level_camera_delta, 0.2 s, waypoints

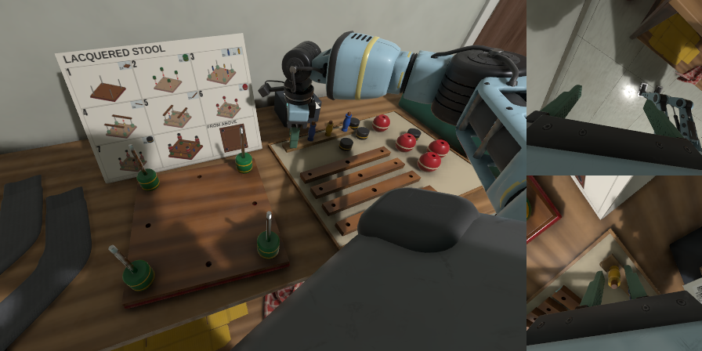R 84 421 536, 0 100 0, 5 0 100, 36. L -535 306 -289, 0 100 0, 78 0 63, 110. Base. Head -39 47. Camera 462, 0 73 68, 100 0 0

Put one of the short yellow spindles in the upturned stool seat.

R500503500500500500464 L500499501 B500500500 E500500
